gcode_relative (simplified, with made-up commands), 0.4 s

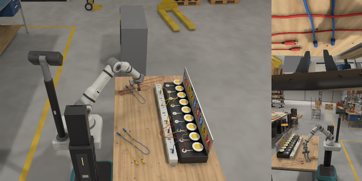R 591 -391 56, 65 26 -71, -37 93 0, 32. Base. Camera -1344 -327 1480, 79 -4 -62, -4 -100 1

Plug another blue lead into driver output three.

G91 G1 X13.2 Y2.5 Z-17.9 A0.0 B0.0 C-0.5 S31.6
